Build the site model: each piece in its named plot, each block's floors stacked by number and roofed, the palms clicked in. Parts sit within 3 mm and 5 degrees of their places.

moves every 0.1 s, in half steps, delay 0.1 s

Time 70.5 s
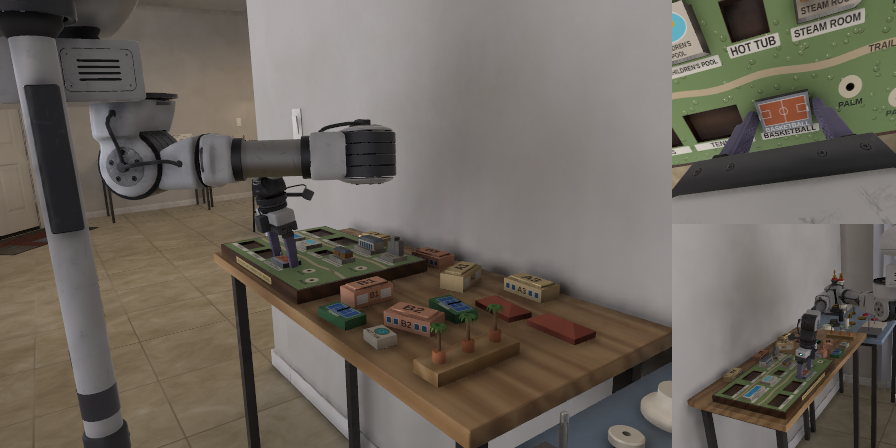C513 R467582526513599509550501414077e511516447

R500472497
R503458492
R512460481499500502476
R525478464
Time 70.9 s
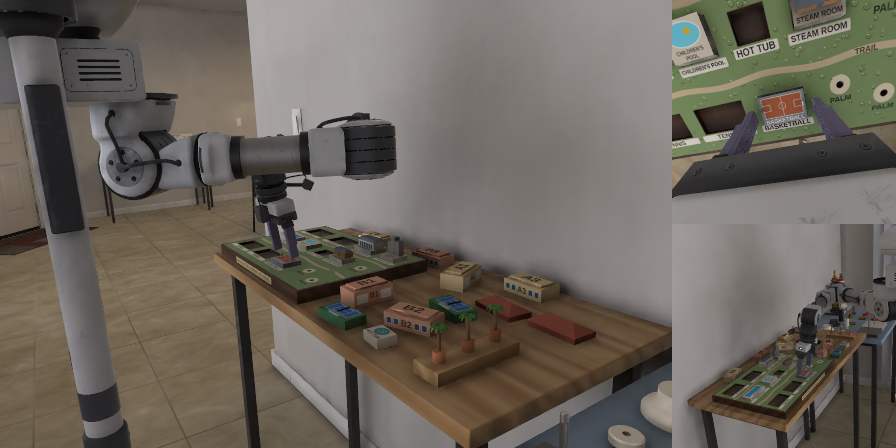C513 R468576525513599509550501414077e511514445

R537492443499502502500e486490415
R546498425498502503500e476496392
R551500415496502505500e465502379
R551502411496502505500e454502378
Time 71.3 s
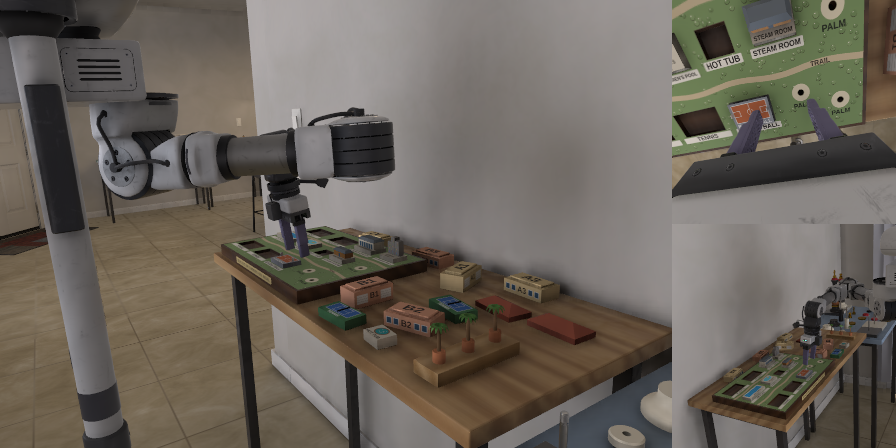C513 R477573511511599508550501413056e508512427

R551502411498504503500e444498381
R551500411498504503500
R548500409495502504500
R545500409495502504500
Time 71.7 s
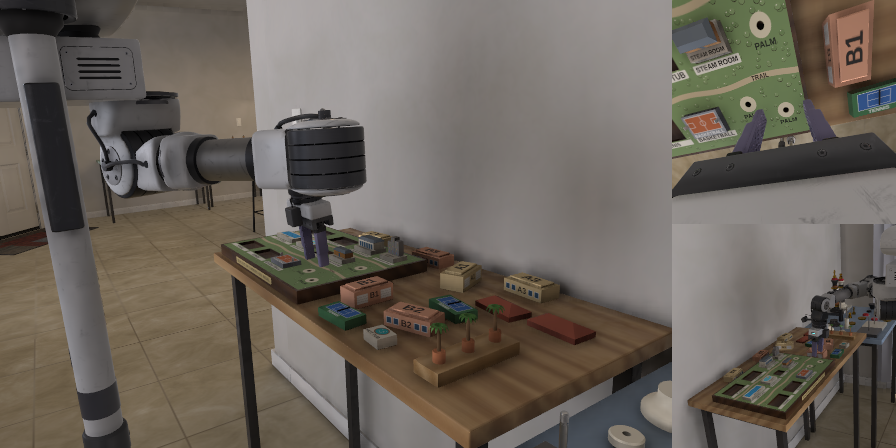C513 R488573491508599506548502412053e496512401

R545500409498502503500
R544500408498502503500e421496426
R542500407496504505500e424492438
R541500406e425496449
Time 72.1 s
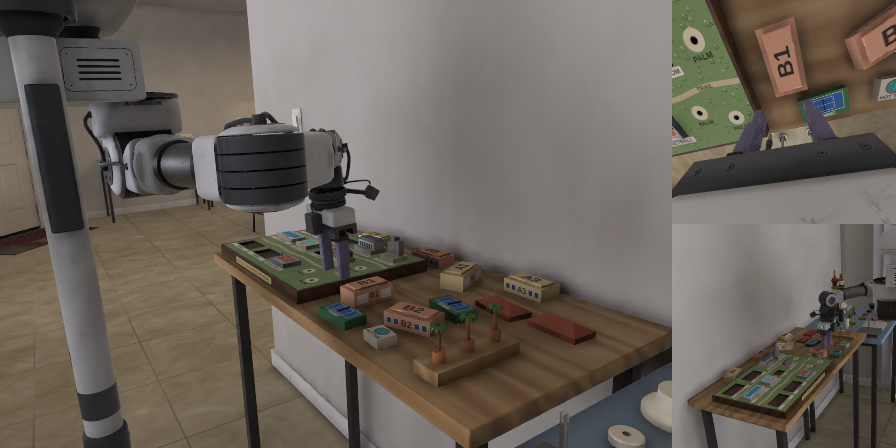C513 R498573471505600504546501411053e479513382

R541506406498502503500e426500452
R539514404496502505500
R536520405496504505500
R534524408498504503500
